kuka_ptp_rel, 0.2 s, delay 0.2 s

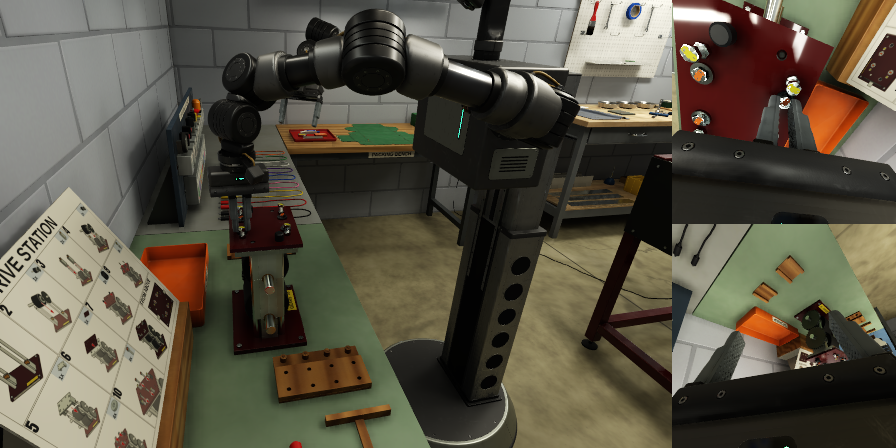R joints 119 70 -99 125 -70 19 95, 455 -334 1122, 25 40 -88, -85 53 0, 100. L joints 109 7 -129 61 -66 34 61, 655 175 1022, 0 0 -100, 99 10 0, 12. Torso joints 764. Camera 667 950 1394, -24 -87 -43, -97 24 4

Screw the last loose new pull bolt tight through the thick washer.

R: PTP_REL {A1 0.00, A2 -0.06, A3 0.00, A4 -0.10, A5 -0.02, A6 0.04, A7 -0.04}
L: PTP_REL {A1 0.25, A2 0.41, A3 -0.17, A4 0.82, A5 0.30, A6 -0.12, A7 -24.90}
L: GRIP(7.8)
